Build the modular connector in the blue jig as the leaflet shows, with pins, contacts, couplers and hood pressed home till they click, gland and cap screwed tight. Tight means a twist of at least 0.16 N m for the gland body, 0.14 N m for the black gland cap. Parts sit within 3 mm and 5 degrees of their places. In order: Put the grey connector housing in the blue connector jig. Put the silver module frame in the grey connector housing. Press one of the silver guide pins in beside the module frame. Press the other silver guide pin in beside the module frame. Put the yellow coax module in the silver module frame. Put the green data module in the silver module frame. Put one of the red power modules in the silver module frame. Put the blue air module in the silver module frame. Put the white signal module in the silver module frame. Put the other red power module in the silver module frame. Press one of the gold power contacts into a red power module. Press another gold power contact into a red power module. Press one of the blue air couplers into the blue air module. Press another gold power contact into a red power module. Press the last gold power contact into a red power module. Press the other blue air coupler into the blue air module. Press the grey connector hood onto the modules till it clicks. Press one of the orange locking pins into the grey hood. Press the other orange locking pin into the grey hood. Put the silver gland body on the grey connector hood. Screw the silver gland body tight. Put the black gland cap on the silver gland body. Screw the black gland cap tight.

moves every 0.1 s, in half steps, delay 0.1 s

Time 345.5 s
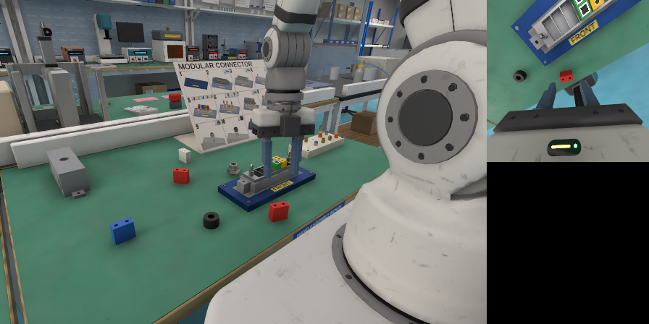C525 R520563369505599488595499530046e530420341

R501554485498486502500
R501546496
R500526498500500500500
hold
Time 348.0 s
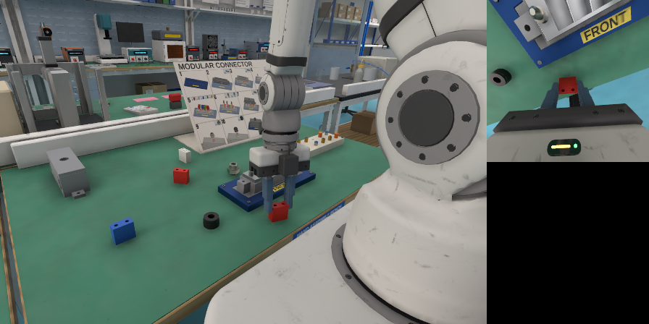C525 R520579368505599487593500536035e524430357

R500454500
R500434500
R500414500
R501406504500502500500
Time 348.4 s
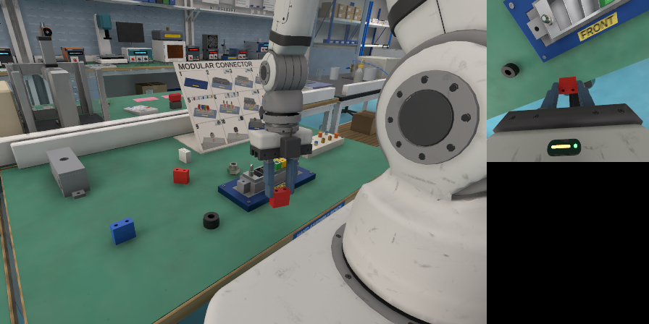C525 R520563368505599488593500536035e529421343

R505418522500518500500
R510440545502536500500
R511466563502548500500
R513484569502552500500
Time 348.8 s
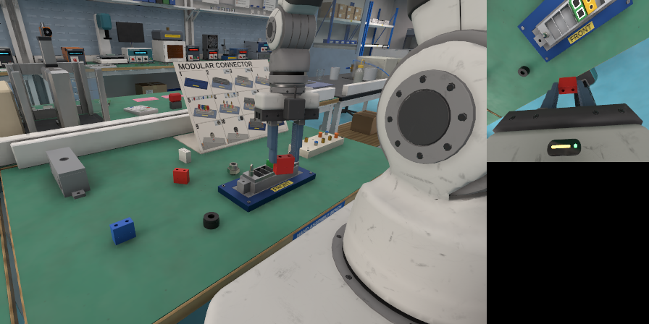C525 R522552375502599488599500515035e535416334

R513496569502554500500
R513500569502554502500
R515500568502554502500
R515500568500556500500
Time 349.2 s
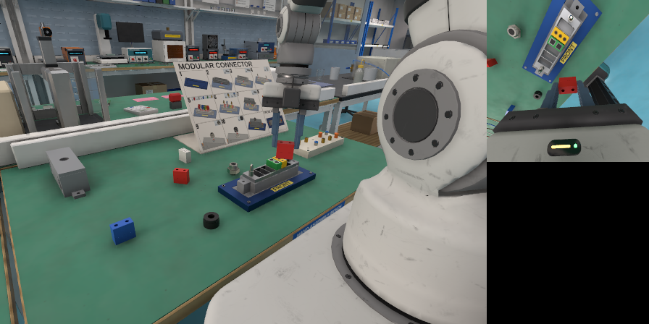C525 R525552391496599489596501471035e537419341

R513502569500554500500
R512504567500552502500
R513506563500550502500
R512512559498548502500
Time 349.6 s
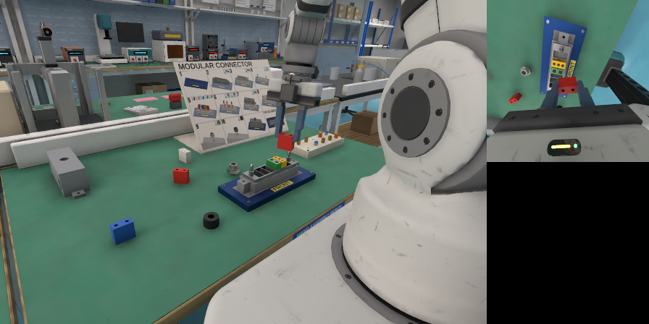C525 R528552403492599491581501442035e539423350

R508528549498540500500
R506540538498530500500
R504540520500516500500
R501532506
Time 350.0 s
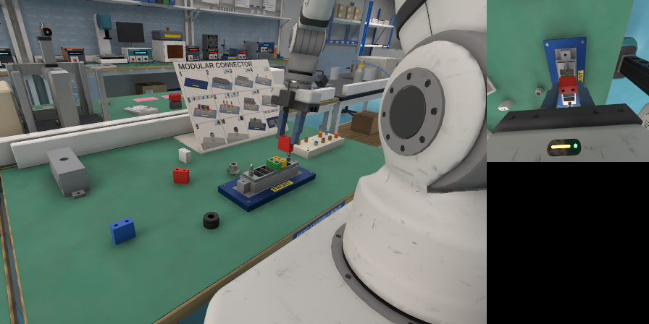C525 R529559411489599491566500425035e540429359

R500516498
hold
hold
R500500500
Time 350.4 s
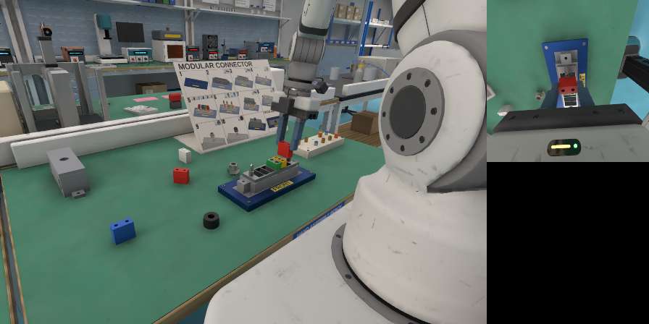C525 R529562411489599492566501425035e540430360

hold
R500502500
R500508500
R500514500
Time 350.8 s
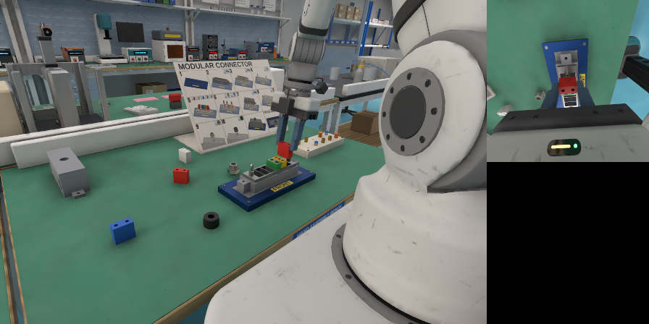C525 R529562411489599492566501425035e540430361

R500520500
R500522500
R500522500
R500520500
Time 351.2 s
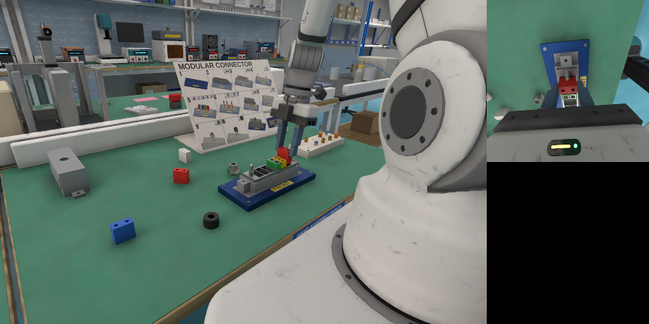C525 R529567411489599491566501425035e540432364

R500520498
R500520500
R500516500
R500510500
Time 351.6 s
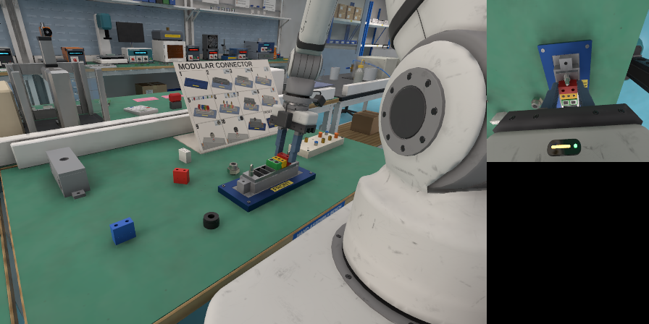C525 R529571411489599491566501425035e540434366

hold
R500502500
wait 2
R500500500500500500510
R500500500500500500509
hold
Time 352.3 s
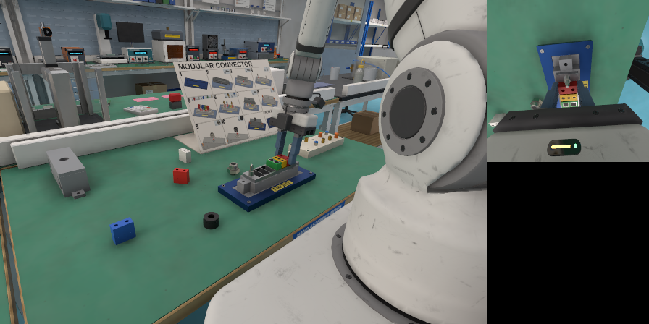C525 R529571411489599491566501425035e539435367

hold
hold
hold
R500494500
R500486500
